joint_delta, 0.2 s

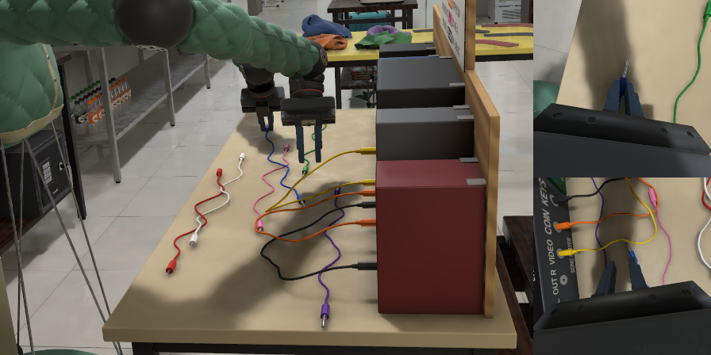R joints 92 25 -110 97 -102 99 -22, 781 -104 93, 4 -50 -86, -100 -8 0, 23. L joints 72 59 -94 120 59 -106 157, 617 371 31, -3 50 -87, 100 5 0, 11. Torso joints 684. Base. Camera 947 -1604 567, -16 93 -32, 99 15 -7

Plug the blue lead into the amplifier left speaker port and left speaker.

R484492501483504498534500 L501517498504487512467489 B500500500
